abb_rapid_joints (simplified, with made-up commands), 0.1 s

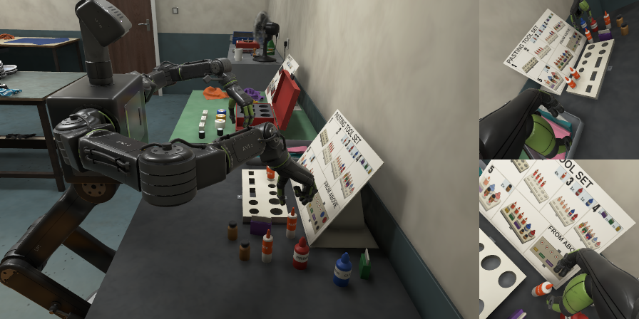R joints 99 46 -100 103 66 -59 54, 548 -160 124, -1 2 -100, 98 21 -1, 42, tips 15 18 125, 24 75 126, 6 76 125, -10 40 66, -21 39 59. L joints 58 83 -45 119 96 -66 -5, 411 310 174, 1 0 -100, -78 63 -1, 43, tips 15 -17 124, 23 -76 126, 7 -76 126, -10 -40 66, -21 -39 60. Torso joints 358. Base. Camera 377 -928 620, 3 90 -44, 100 -2 2
T_ROB_R: MoveAbsJ [98.5,45.8,-100.5,103.3,66.4,-59.4,54.4], v10, fine, tool0;
T_ROB_R: g_MoveTo 42.2;
T_ROB_R: Set_thumb [15.2,18.3,124.8];
T_ROB_R: Set_index [23.9,75.4,125.5];
T_ROB_R: Set_middle [6.2,75.7,125.2];
T_ROB_R: Set_ring [-9.8,40.2,65.9];
T_ROB_R: Set_little [-21.0,39.3,59.3];
T_ROB_L: MoveAbsJ [57.8,83.3,-44.6,119.2,95.7,-65.9,-4.5], v10, fine, tool0;
T_ROB_L: g_MoveTo 43.5;
T_ROB_L: Set_thumb [14.8,-17.3,124.3];
T_ROB_L: Set_index [23.3,-75.7,125.9];
T_ROB_L: Set_middle [6.6,-75.8,125.7];
T_ROB_L: Set_ring [-9.9,-40.4,65.5];
T_ROB_L: Set_little [-21.2,-39.3,59.7];
Set_torso [357.6];
Set_base [0.0,0.0,0.0];

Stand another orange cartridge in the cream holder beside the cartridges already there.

T_ROB_R: MoveAbsJ [96.0,45.7,-101.3,102.9,63.4,-58.0,55.3], v150, fine, tool0;
T_ROB_R: g_MoveTo 41.4;
T_ROB_R: Set_thumb [15.2,18.8,124.8];
T_ROB_R: Set_index [23.9,75.0,125.5];
T_ROB_R: Set_middle [6.2,74.8,125.2];
T_ROB_R: Set_ring [-9.9,39.9,66.1];
T_ROB_R: Set_little [-21.4,39.2,58.7];
T_ROB_L: g_MoveTo 43.8;
T_ROB_L: Set_thumb [14.9,-16.9,124.3];
T_ROB_L: Set_middle [6.6,-75.9,125.7];
T_ROB_L: Set_ring [-9.9,-40.3,65.6];
T_ROB_L: Set_little [-20.9,-39.4,59.7];
Set_base [0.1,0.2,0.0];
